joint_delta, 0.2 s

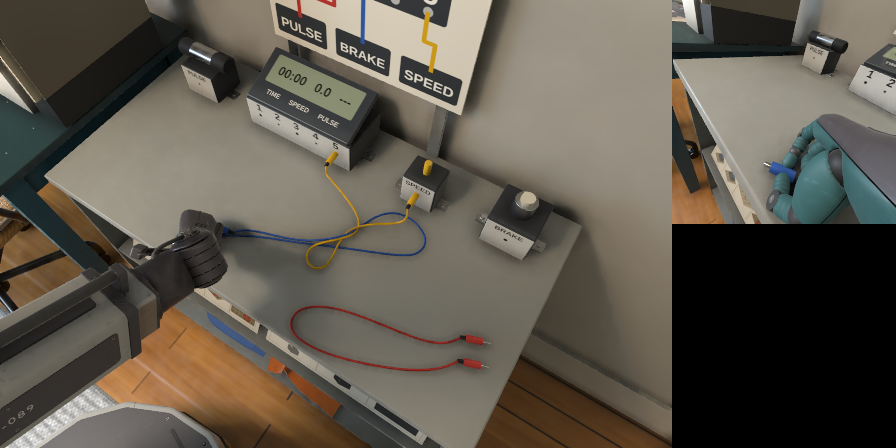R joints -14 67 17 -132 57 129, 490 259 -4, -33 27 -91, 64 76 0, 0, tips 19 37 104, 20 57 103, 7 32 76, -8 29 69, -16 30 59. Torso joints 578. Base. Camera 472 -284 827, 29 42 -86, 79 -61 -3

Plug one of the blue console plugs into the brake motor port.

R500499500500499500500t500506497i501493497m500499497r500500496l500501499 B500500500
